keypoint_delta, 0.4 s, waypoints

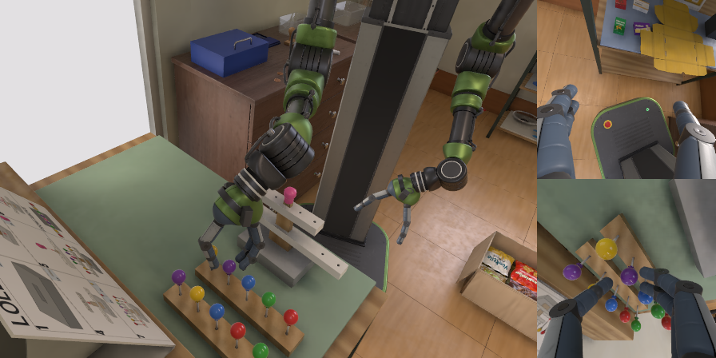R -17 567 420, -10 95 -30, 92 20 33, 36, tips 0 -27 146, 12 26 147, -12 26 147. L 403 750 721, -44 83 -32, -76 -16 63, 126, tips 0 75 145, 12 -74 147, -12 -74 147. Base. Camera 1455, 7 65 76, 99 -10 0

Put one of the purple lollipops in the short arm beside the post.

R500510499504501503496499501t500500500i500500499m500500499 L500500501501500499500499498 B500500500
